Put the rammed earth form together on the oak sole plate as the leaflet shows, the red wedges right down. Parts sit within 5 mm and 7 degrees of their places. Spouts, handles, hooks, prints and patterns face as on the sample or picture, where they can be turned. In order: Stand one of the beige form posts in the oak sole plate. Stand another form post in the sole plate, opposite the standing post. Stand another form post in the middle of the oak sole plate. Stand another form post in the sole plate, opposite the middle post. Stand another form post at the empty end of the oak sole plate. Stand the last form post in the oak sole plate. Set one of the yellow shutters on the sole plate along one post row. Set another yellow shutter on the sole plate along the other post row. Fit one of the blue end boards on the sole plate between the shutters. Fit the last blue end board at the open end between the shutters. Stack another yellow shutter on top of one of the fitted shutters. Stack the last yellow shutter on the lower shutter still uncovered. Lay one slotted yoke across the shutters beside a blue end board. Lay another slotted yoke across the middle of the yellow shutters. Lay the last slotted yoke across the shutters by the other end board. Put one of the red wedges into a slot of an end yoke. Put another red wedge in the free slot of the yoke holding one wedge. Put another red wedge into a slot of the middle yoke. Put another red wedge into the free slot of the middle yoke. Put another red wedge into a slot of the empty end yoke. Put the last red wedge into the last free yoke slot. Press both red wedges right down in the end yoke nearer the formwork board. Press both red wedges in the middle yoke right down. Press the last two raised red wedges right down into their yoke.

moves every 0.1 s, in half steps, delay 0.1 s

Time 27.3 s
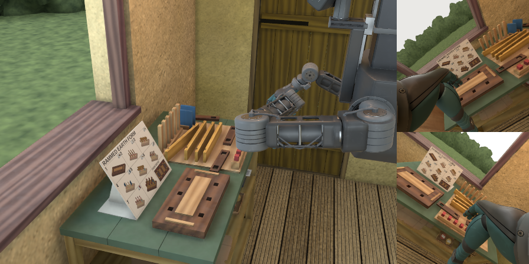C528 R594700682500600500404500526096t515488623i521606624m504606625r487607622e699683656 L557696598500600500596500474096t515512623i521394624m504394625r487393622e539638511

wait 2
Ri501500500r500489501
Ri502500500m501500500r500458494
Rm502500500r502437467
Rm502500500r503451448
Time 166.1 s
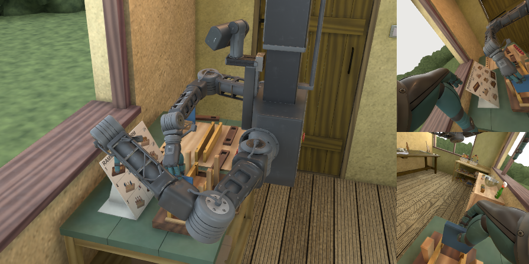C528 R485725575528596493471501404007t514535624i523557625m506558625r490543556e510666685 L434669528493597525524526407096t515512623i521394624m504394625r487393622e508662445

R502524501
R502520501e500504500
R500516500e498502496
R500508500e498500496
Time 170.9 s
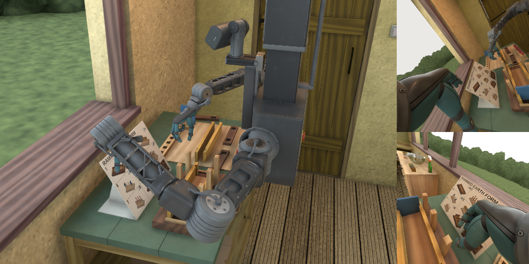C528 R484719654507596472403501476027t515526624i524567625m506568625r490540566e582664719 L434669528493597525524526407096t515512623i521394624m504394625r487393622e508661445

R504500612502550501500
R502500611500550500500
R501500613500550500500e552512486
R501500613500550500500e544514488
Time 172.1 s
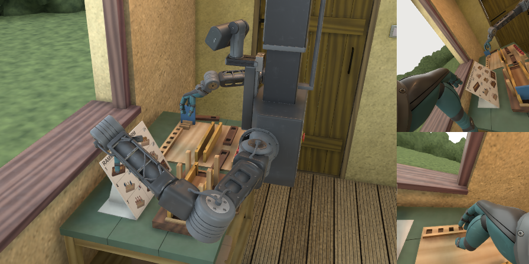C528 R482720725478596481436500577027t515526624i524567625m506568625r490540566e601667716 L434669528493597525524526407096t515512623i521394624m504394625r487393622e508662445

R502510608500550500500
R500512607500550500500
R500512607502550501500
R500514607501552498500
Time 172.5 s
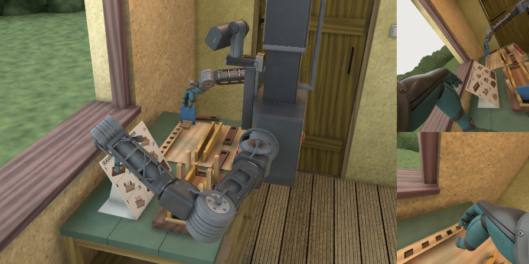C528 R482723748473596490468500595027t515526624i524567625m506568625r490540566e594666718 L434669528493597525524526407096t515512623i521394624m504394625r487393622e508662445

R500516607500552500500
R498518606502548501500
R501522605502546501500e434492507 Le500502500
R499526604500542500500
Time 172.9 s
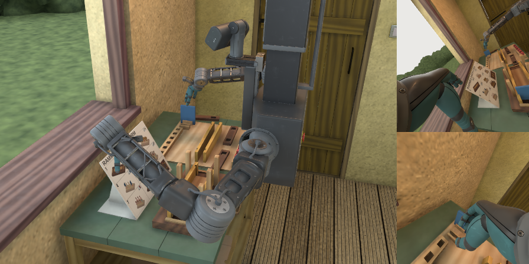C528 R482727771471596500503501600027t515526624i524567625m506568625r490540566e582665719 L434669528493597525524526407096t515512623i521394624m504394625r487393622e508662445

R497528605500536500500
R500538595501526498500
R500542581503516499500
R500542562502508501500
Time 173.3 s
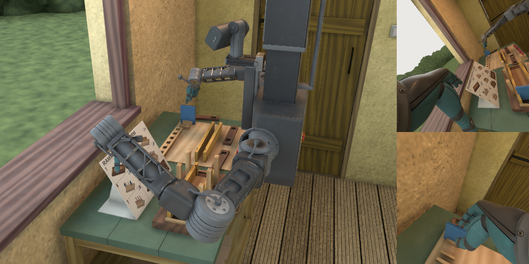C528 R481735794472596507524500597027t515526624i524567625m506568625r490540566e566666719 L434669528493597525524526406096t515512623i521394624m504394625r487393622e508662445

R499536538
R500524519
R500512507501500498500
hold
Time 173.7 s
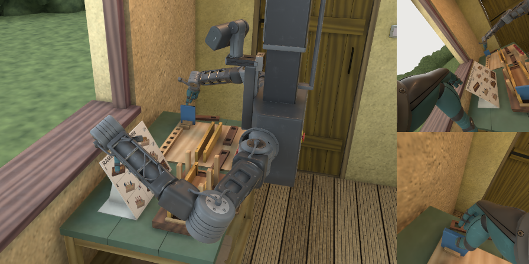C528 R481739797472596507525500597027t515526624i524567625m506568625r490540566e560669718 L434669528493597525524526407096t515512623i521394624m504394625r487393622e508662445

R498500499
hold
hold
hold
R499512502
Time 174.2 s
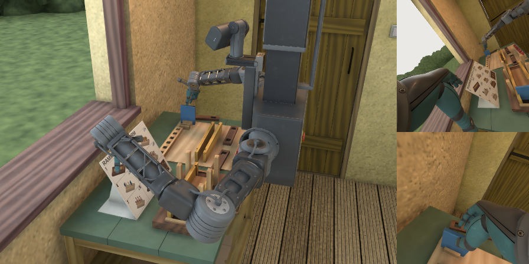C528 R481739797472596507525500597027t515526624i524567625m506568625r490540566e560669718 L434669528493597525524526407096t515512623i521394624m504394625r487393622e508662445

R497526501499500502500
R498534499
R498532499e485508497
R500526500e491504496
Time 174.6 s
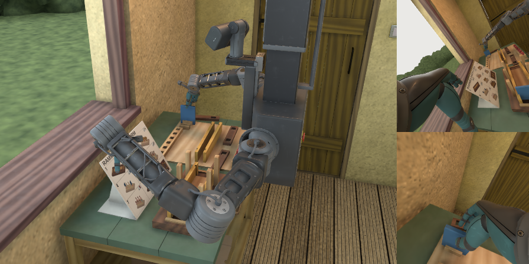C528 R481746797472596507525501597027t515526624i524567625m506568625r490540566e558671717 L434669528493597525524526407096t515512623i521394624m504394625r487393622e508662445

R500518500e491504499
R500512500
hold
R500500500
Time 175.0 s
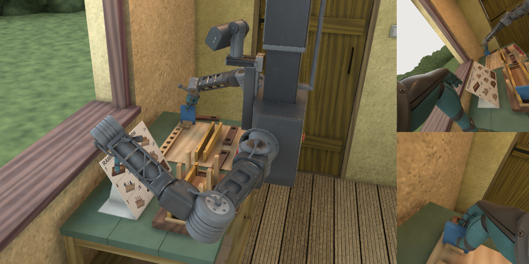C528 R481748797471596507525501597027t515526624i524567625m506568625r490540566e557672717 L434669528493597525524526407096t515512623i521394624m504394625r487393622e508662445

hold
Rt500505500i500495500m500495500
hold
Rt500505500i500495500m500495500
Rt500504500i500495500m500495500
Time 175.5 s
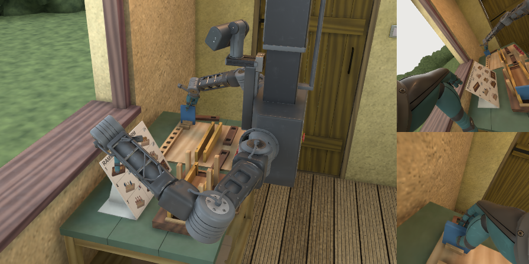C528 R481748797471596507525501597017t515531624i524563625m506563625r490540566e557672717 L434669528493597525524526407096t515512623i521394624m504394625r487393622e508662445

Rt500504500i500495500m500495500
Rt500504500i500495500m500495500
Rt500504500i500495500m500495500
Rt500501500i500499500m500499500
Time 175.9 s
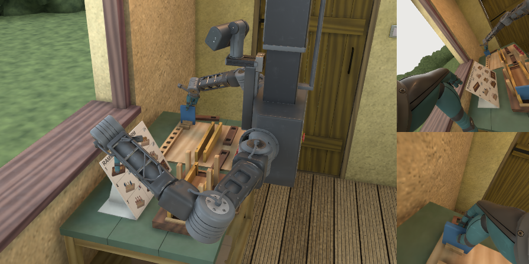C528 R481748798471596507525501597009t515533625i524558626m506558626r490540566e557672717 L434669528493597525524526407096t515512623i521394624m504394625r487393622e508662445

Rt501507498i499498499m500498499r500500499
Rt501513496i499496498m500496497r500500497
Rt502515494i499493497m500494496
Rt501514495r500500497
Ri499492497m500492497r500500497
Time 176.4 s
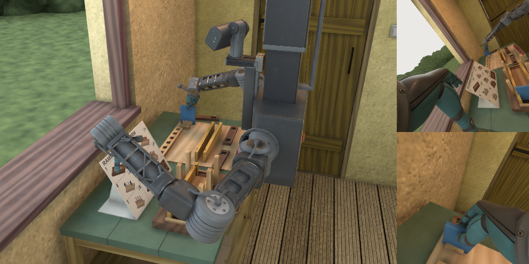C528 R481748797471596507525501597007t515535624i524557625m506558625r490540563e557672717 L434669528493597525524526407096t515512623i521394624m504394625r487393622e508662445

hold
R500496500m499492497r500500497
R500478500
R499458497t502514496r500501497
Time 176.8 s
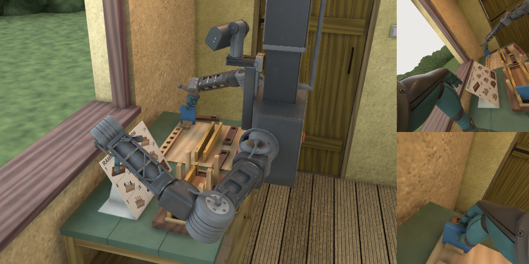C528 R481748797472596507525501597007t515535624i524557625m507558625r490541560e557671717 L434669528493597525524526407096t515512623i521394624m504394625r487393622e508662445

R501446487500498500500
R506444468500494500500
R510448437500482500500i498493498r500501498
R513454413500468500500
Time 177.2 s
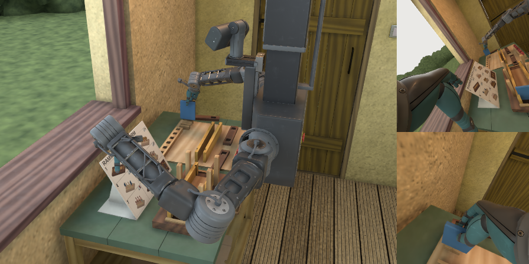C528 R482735790471596506519500598007t515535624i524557625m506557625r490542557e569667719 L434669528493597525524526407096t515512623i521394624m504394625r487393622e508662445

R517464404500452500500
R515472403500440500500
R514476404498434499500
R513480406498434499500
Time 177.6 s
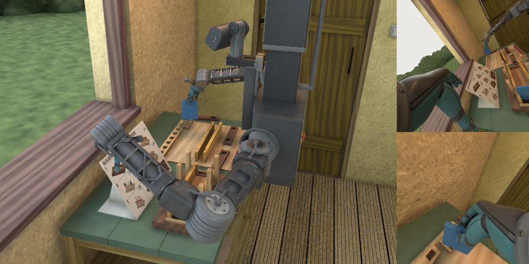C528 R485729772471596496486500599007t515535624i524557626m506557625r490542556e590667719 L434669528493597525524526407096t515512623i521394624m504394625r487393622e508662445

R513482406500432500500
R513486406500432500500
R513486406498432499500e551512480
R511488405497432501500
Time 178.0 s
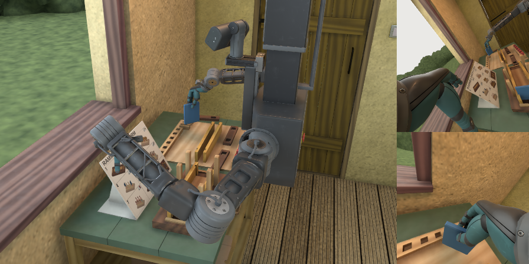C528 R489725749478596482437500577007t515535624i524557626m506557625r490542556e603668715 L434669528493597525524526407096t515512623i521394624m504394625r487393622e508662445

R510488404497432501500
R512490403498434499500
R511490405500434500500
R511492405500432500500
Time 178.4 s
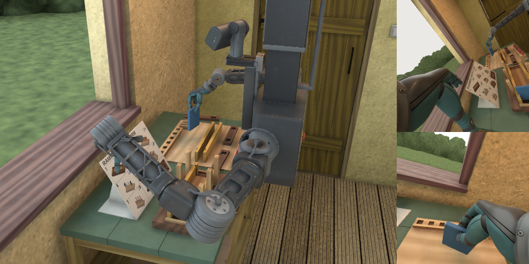C528 R492723731487596474411500545007t515535624i524557626m506557625r490542556e609669713 L434669528493597525524526407096t515512623i521394624m504394625r487393622e508662445

R511492402498432499500
R509492401498432499500
R509492401497432501500
R510494399497432501500
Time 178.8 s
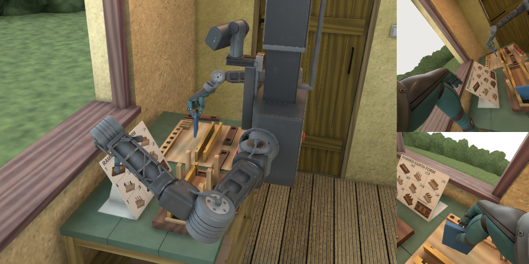C528 R495721710501596472400500497007t515535624i524557626m506557625r490542556e607669714 L434669528493597525524526407096t515512623i521394624m504394625r487393622e508662445

R510494399498434499500
R510496399498434499500
R509496401500434500500
R510496399500434500500
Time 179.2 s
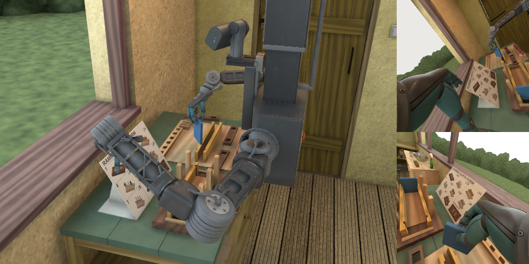C528 R499720689515596475413500451007t515535624i524557626m506557625r490542556e599667716 L434669528493597525524526407096t515512623i521394624m504394625r487393622e508662445

R510496399498434499500
R511498398498434499500
R512500396500438500500
R515502393500444500500e421480508 Le500502500
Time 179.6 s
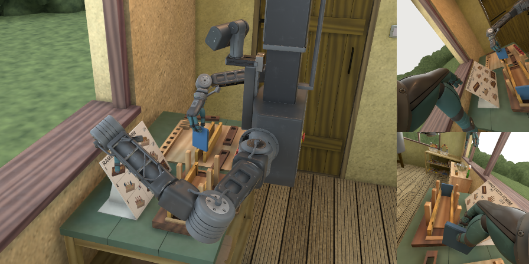C528 R502720668525596485446500416007t515535624i524557626m506557625r490542556e585665719 L434669528493597525524526407096t515512623i521394624m504394625r487393622e508662445

R513504399498458499500e428480504
R511506412500474500500e441488500
R510510437500488500500e463494498 Le502496501
R507510459498496499500
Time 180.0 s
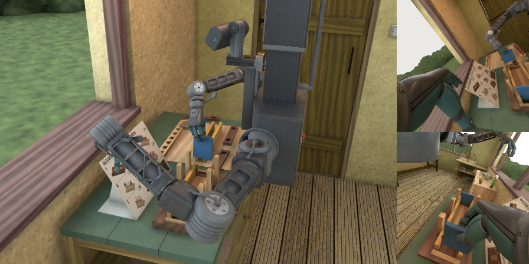C528 R505721648528596492471501404007t515535624i524557626m506557625r490542556e572662719 L434669528493597525524526406096t515512623i521394624m504394625r487393622e508662445

R502506482
hold
hold
R500500500
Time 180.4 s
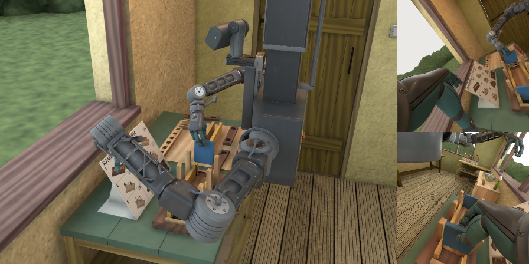C528 R506722645529595492472500404007t515535624i524557626m506557625r490542556e571662719 L434669528493597525524526407096t515512623i521394624m504394625r487393622e508662445

hold
hold
hold
R499512502
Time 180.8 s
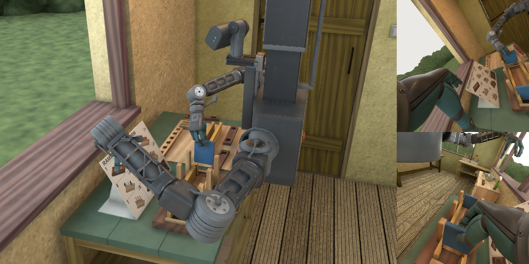C528 R506722645529595492472500404007t515535624i524557626m506557625r490542556e571662719 L434669528493597525524526407096t515512623i521394624m504394625r487393622e508662445

R500526500499500497500
R502528501
R502524501
R500518500
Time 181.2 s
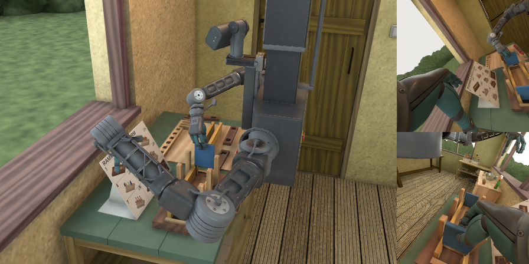C528 R506727645530595491472500404007t515535624i524557626m506557625r490542556e570663719 L434669528493597525524526407096t515512623i521394624m504394625r487393622e508662445

R500516500t501515495m500494497r500501500
hold
hold
hold
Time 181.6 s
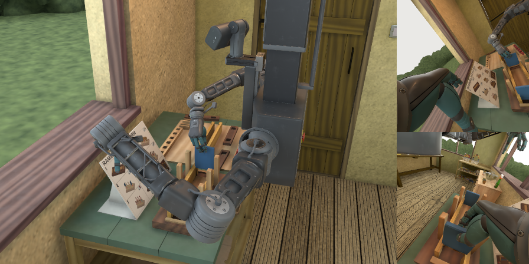C528 R506729645530595491472500404007t515535624i524557626m507558625r490543556e569663719 L434669528493597525524526407096t515512623i521394624m504394625r487393622e508662445

hold
R500500500
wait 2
R500522500
R500542500500502500500
R500550500
R500544500502502501500
